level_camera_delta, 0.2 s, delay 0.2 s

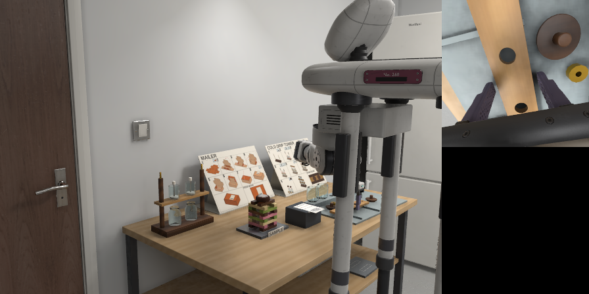R 613 606 1861, 0 100 0, -66 0 75, 68. Base. Camera 1419, 0 17 99, 100 1 0

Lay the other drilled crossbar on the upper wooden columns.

R500500500500500500460 B500500500
